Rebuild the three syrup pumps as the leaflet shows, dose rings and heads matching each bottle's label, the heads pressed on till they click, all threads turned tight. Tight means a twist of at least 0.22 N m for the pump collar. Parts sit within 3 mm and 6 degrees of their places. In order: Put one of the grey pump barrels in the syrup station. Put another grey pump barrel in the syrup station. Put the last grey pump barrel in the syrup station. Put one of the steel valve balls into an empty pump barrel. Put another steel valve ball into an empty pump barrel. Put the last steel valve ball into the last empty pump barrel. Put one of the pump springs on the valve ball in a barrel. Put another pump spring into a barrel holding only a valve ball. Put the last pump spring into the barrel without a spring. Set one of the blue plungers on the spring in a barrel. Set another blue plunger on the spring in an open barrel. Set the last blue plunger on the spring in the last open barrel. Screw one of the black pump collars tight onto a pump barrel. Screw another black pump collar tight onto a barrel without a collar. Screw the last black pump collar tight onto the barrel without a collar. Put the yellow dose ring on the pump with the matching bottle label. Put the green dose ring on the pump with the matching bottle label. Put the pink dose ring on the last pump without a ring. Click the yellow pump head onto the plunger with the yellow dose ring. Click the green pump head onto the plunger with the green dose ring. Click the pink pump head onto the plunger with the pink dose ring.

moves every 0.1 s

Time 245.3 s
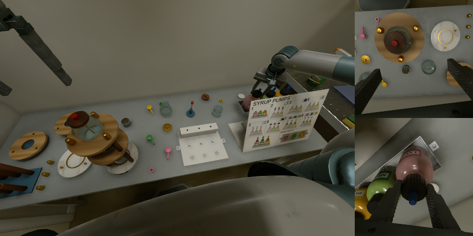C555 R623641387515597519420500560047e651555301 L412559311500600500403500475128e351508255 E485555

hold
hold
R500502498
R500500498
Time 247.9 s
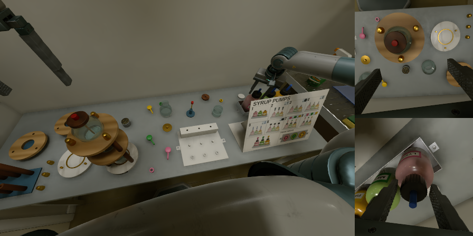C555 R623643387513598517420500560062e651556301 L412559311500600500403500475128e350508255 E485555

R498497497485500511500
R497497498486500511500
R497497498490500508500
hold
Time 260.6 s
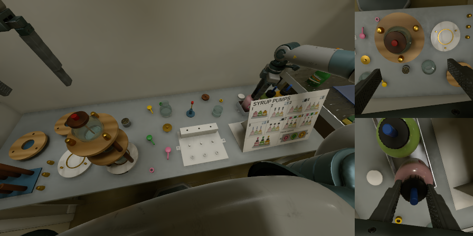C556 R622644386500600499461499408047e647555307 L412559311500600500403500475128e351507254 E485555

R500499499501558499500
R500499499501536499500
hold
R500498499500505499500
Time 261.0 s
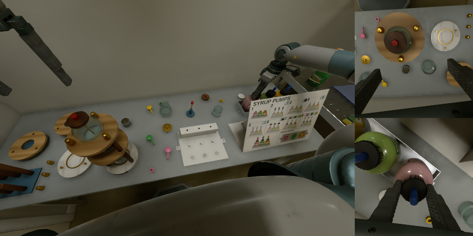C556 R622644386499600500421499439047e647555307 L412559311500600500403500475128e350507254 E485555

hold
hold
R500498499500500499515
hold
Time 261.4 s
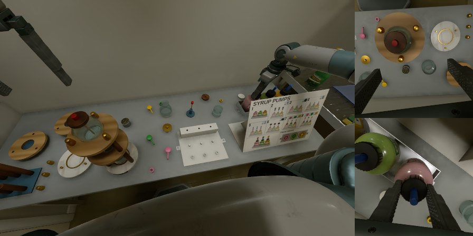C556 R622644386499600500420499440049e647555307 L412559311500600500403500475128e350507254 E485555

hold
hold
R499499498501496500500
R499499498501477500500
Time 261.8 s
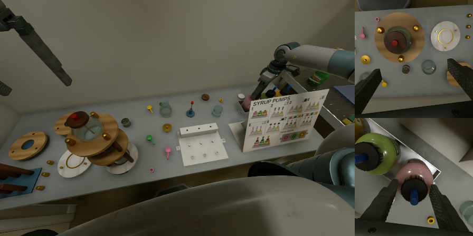C556 R622644386500600500421500439062e647555307 L412559311500600500403500475128e350507254 E485555

R500499498500456500500
R500499499500440500500e498498504
R499499499500433500500
R499498499500431500500
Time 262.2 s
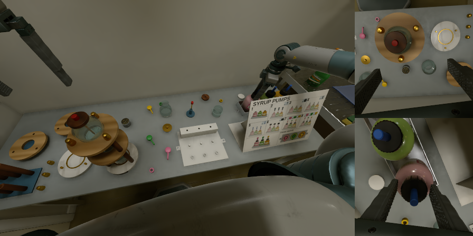C556 R622644386500600500460500409062e647555307 L412560311500600500403500475128e350507254 E485555

R499499499500431500500
R500498499500431500500
R499498499501431500500
R499498499501431500500e499498502 Le501500502
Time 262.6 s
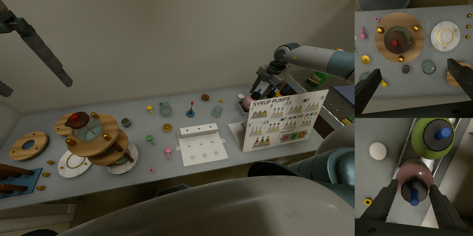C556 R622644386500600500548500412062e647556307 L412560311500600500403500475128e350508254 E485555

R499499498501431500500
R500498499500431500500
R500498499500431500500
R500499499500431500500
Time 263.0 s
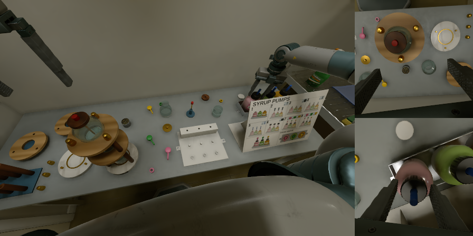C556 R622644386500600500597500475062e647556307 L412560311500600500403500475128e350508254 E485555

R499499499500431500500
R499499498500430500500e499499503
R499498499501430500500
R499498499501431500500
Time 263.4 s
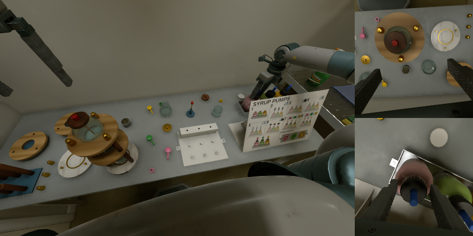C556 R622644386500600500584500554062e647555307 L412560311500600500403500475128e350508254 E485555

R499498499500431500500
R500499498500431500500
R500499499500431500500e499498504
R500499499500431500500
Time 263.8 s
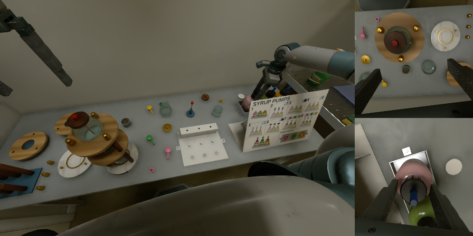C556 R622644386500600500519500598062e647556307 L412560311500600500403500475128e350507254 E485555

R499498499500434500500
R499498498500453500500
hold
hold
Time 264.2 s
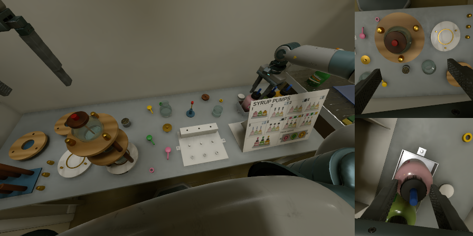C556 R622644386500600500460500592062e647555307 L412559311500600500403500475128e350507254 E485555

hold
hold
hold
R499499499500500500479
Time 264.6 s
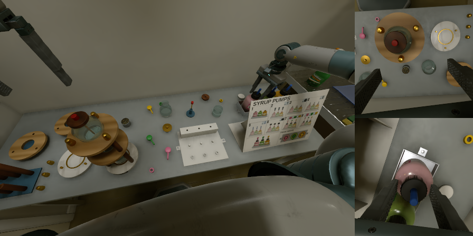C556 R622644386500600500459500591062e647555307 L412559311500600500403500475128e350507254 E485555

hold
hold
hold
R499499499500512500493
R499499499500533500504
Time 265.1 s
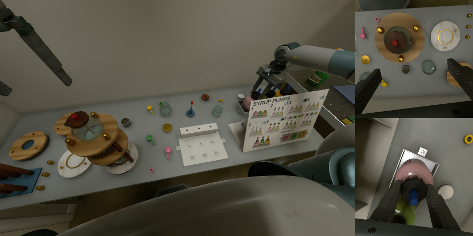C555 R622644386500600500462500592047e647555307 L412559311500600500403500475128e350507254 E485555

R499499499500553500500
R499499499500564500500
R499499499500568500500e499498503
R499499499500569500500
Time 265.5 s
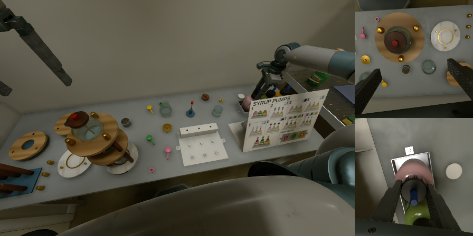C555 R622644386500600500528500596047e647556307 L412559311500600500403500475128e350507254 E485555

R499499499500569500500
R499499499500569500500
R499499499500569500500
R499499499500569500500e498499504
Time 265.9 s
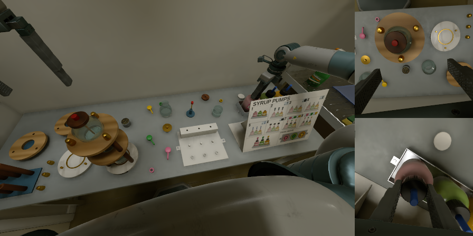C555 R622644386500600500589500546047e647556307 L412560311500600500403500475128e350507254 E485555

R499499499500570500500
R499499499500570500500
R499499499500569500500
R499499499500569500500
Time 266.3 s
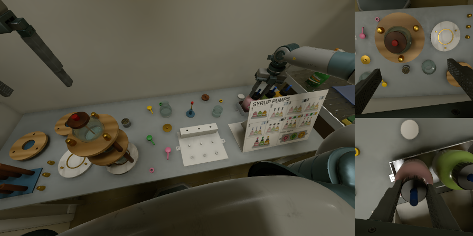C555 R622645386500600500594500466047e647556307 L412560311500600500403500475128e350508254 E485555

R499499499500569500500e498498504 Le501500502
R499499499500569500500
R499499499500569500500
R499499499500569500500
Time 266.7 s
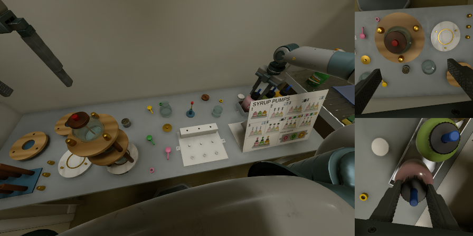C556 R622645386500600500541500409047e647555307 L412560311500600500403500475128e350508254 E485555

R499499499500569501500
R499499499500570501500
R499499499500570500500e499498503
R499499499500569500500
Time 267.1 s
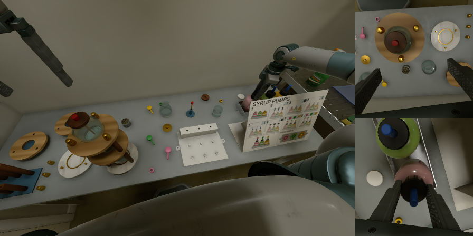C556 R622645386500600500461500408047e647556307 L412560311500600500403500475128e350508254 E485555

R499499499500557500500
R499498499500535500500
R500498499500517500500
hold
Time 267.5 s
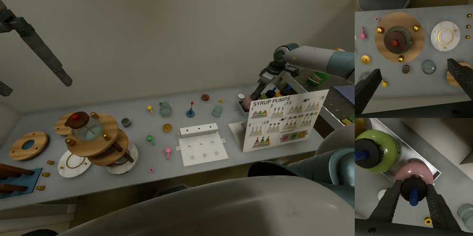C556 R622645386500600500423500436048e647555307 L412560311500600500403500475128e350507254 E485555

hold
hold
R500498499500502500515
hold
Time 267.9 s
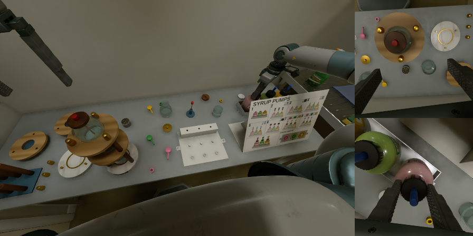C556 R622645386500600500422500438063e647555307 L412560311500600500403500475128e350507254 E485555

hold
hold
R499496499
R499481498
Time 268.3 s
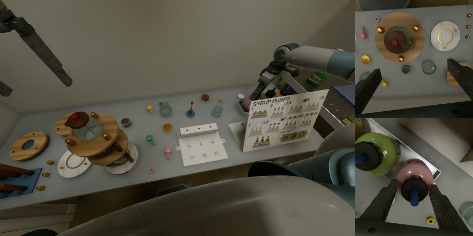C556 R622644386500600500421500439062e647555307 L412560311500600500403500475128e350507254 E485555

R498464499500500500487
R494452501
R487452504500499500500
R473477510500497500500e487490518
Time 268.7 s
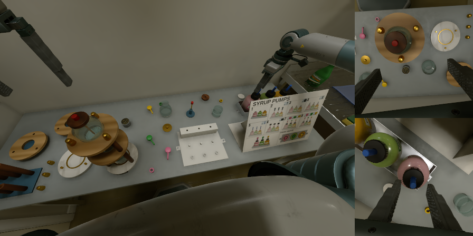C555 R620630387500600500421500438049e647553307 L412560311500600500403500475128e350507255 E485555

R459505517500495500500e479495530
R452527521500494500500e473503537
R450537523500494500500e469507539
R451541521500494500500e468511539
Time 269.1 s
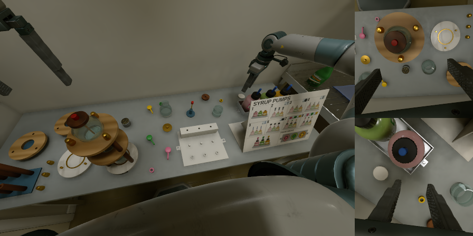C556 R604638395500600499425500433049e640552317 L412559311500600500403500475128e351507254 E485555

R451541521501494500500
R452542520501494500500
R454543519501494500500
R461542517501495500500
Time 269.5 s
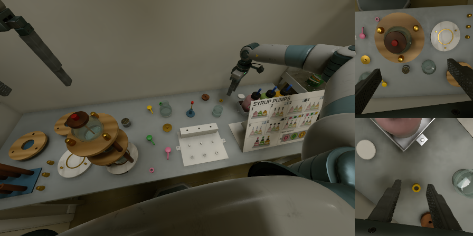C556 R588653402500600500430500428049e628557330 L412559311500600500403500475128e351507254 E485555

R468539513501495500500
R480534508
R489528503
R496517500
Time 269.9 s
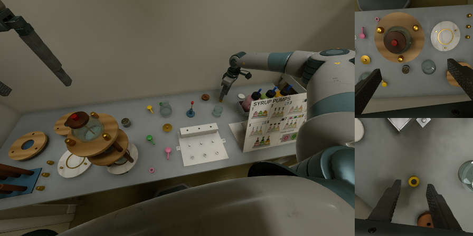C556 R582665405500600500433500426049e620563336 L412559311500600500403500475128e351507254 E485555

R499508499
hold
hold
hold
R500507499500500500493
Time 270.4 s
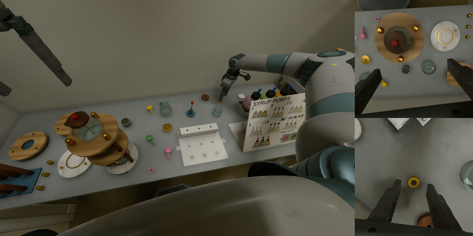C556 R582666405500600500433500426049e619565336 L412559311500600500403500475128e351507254 E485555

R500515499
R499520499
R499518500
R500515500
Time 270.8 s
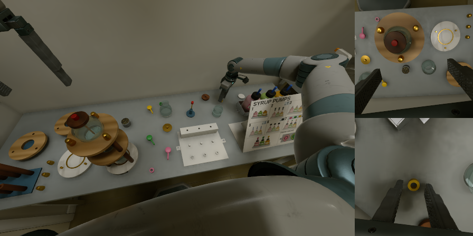C556 R581672405500600500433500426042e618568337 L412559311500600500403500475128e351507254 E485555

R500511499
R500506499
hold
R500500499
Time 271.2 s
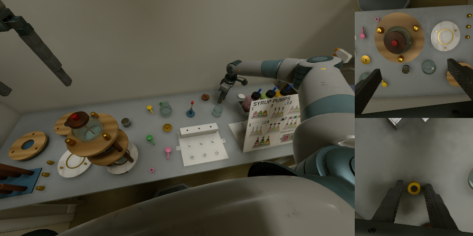C556 R582676405500600500433500426042e617570337 L412559311500600500403500475128e351507254 E485555

hold
R499499499500500500476
hold
hold
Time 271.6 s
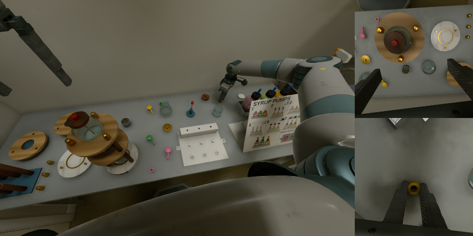C556 R582676405500600500433500426023e617570337 L412559311500600500403500475128e351507254 E485555

hold
hold
R500499499500500500495
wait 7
R501484499
R502467499
R507449499
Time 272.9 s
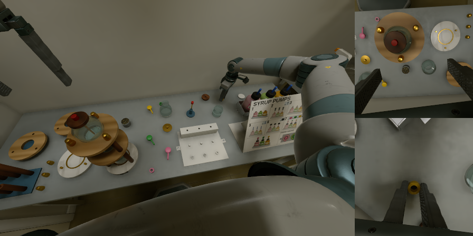C556 R582670405500600500433500426023e618568336 L412559311500600500403500475128e351507254 E485555

R513439497e517470491
R524438496e520471488
R535441495e522473485
R547450495
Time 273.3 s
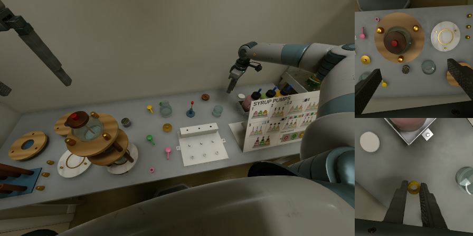C556 R591649405500600501433500426023e626557332 L412559311500600500403500475128e351507254 E485555

R554458494
R560466493
R563471493
R565473493
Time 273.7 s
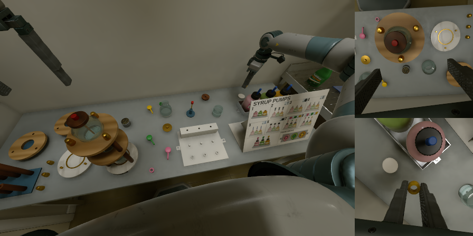C556 R611638403499600500433500426023e635553323 L412559311500600500403500475128e351507254 E485555

R565474493
R565474493
R565474493
R565474493
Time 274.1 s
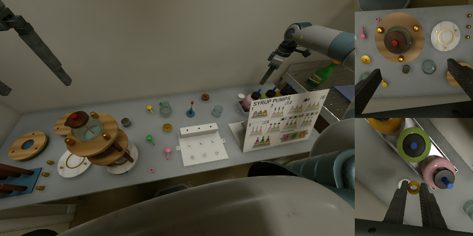C556 R633629401499600500433500426023e640552316 L412559311500600500403500475128e350507254 E485555

R565474493
R565475493e502493497
R564477493e498492502
R559483494
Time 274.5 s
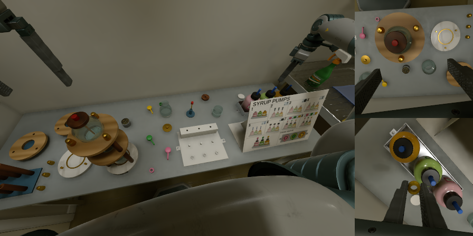C556 R656622398499600500433499426023e642550314 L412560311500600500403500475128e350507254 E485555

R552491494
R536503496
R520513497
R507513498
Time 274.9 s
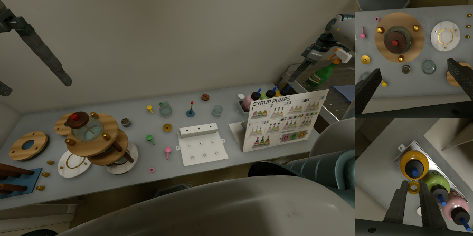C556 R667623397499600500433499426023e640551316 L412560311500600500403500475128e350507254 E485555

hold
hold
hold
hold
hold
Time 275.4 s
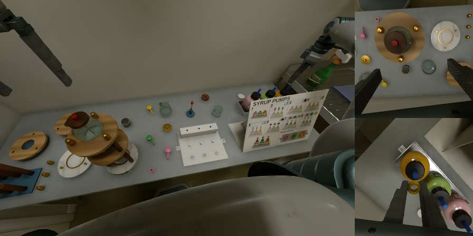C556 R668625397500600500433500426023e640551316 L412560311500600500403500475128e350507254 E485555

hold
R499498499
hold
R498497499
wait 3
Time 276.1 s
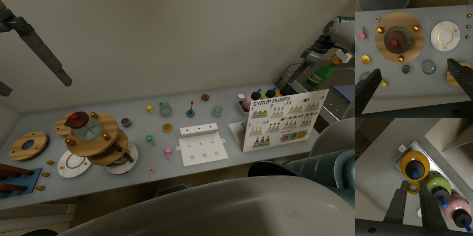C556 R668625397500600500433500426023e640551316 L412560311500600500403500475128e350507254 E485555

R504502493
R509505489
R510508488
R507509491
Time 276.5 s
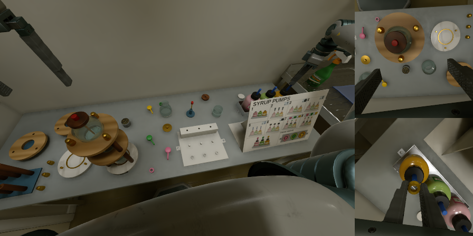C556 R670627395500600500433500426023e642552315 L412560311500600500403500475128e350507254 E485555

R503509495
R500508497
R499505498
hold
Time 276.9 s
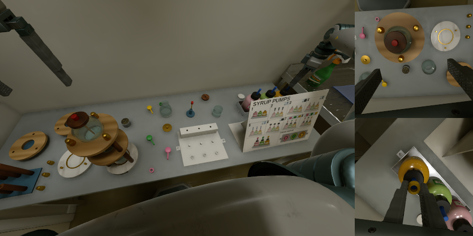C556 R671630394500600500433500426023e642553314 L412560311500600500403500475128e350507254 E485555

hold
hold
R499506499
R499513499
R499518499
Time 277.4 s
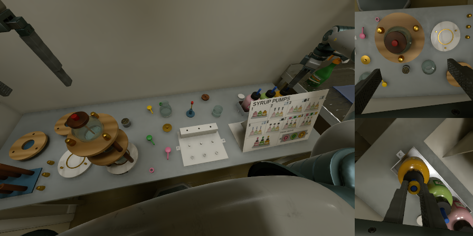C556 R671631394500600500433500426023e642554314 L412560311500600500403500475128e350507254 E485555

R499517499
R500514498
R500511498
hold
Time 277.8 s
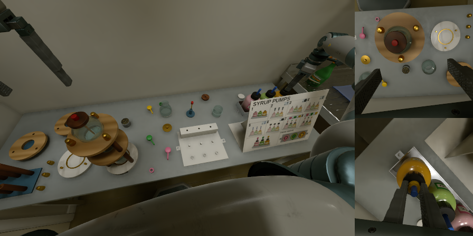C556 R671638394500600500433500426023e641557315 L412560311500600500403500475128e350507254 E485555

R499502499500500500513
hold
hold
hold
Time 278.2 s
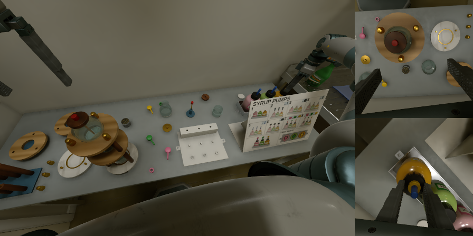C556 R671639394500600500433500426036e641557316 L412560311500600500403500475128e350507254 E485555

hold
hold
R499480498
R499461498501498500506
R499446498501490500500
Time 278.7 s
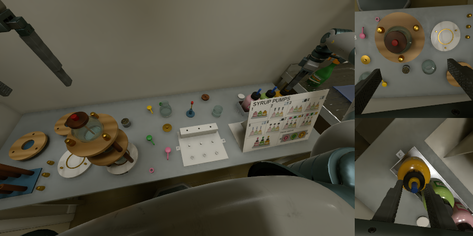C556 R671632394500600500434500425042e642555314 L412560311500600500403500475128e350507254 E485555

R499442498500480500500
R499437498500470500500
R499433499500463500500
R498430498500459500500
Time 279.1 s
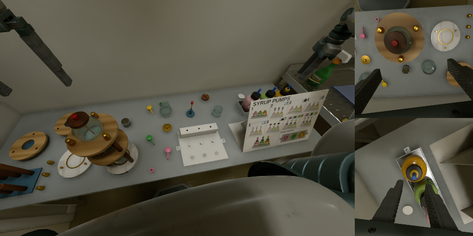C556 R671610394499600501464500407042e643548313 L412560311500600500403500475128e350507254 E485555

R495430498500457499500
R485433497500456499500e493472504
R473440496500456499500
R456460494499456499500
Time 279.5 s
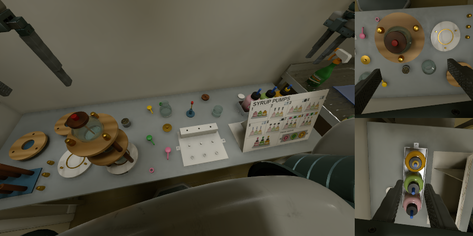C556 R667591394500600501509501400042e641539313 L412560311500600500403500475128e350507254 E485555

R443482492499457500500
R436503492499457500500
R433515492500457501500
R433522492500457501500
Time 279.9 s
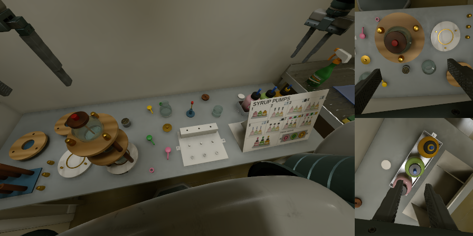C556 R647588393501600500557500418042e645540309 L412560311500600500403500475128e350507254 E485555

R432525492500457501500
R432526492500457501500e499505503
R432527492499456501500e495503508
R433526492499456501500e493501510
